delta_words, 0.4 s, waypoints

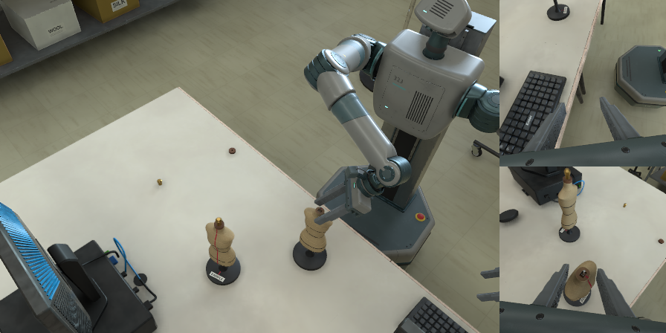R 208 1050 699, -61 79 6, 10 0 99, 55. L 692 1196 536, -50 83 25, 45 0 90, 67. Base. Camera 2048, 0 77 64, 100 0 0

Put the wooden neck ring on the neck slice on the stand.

R right 16 up 38 away 2 tipaway 0 close 4 L right 0 tipaway 0
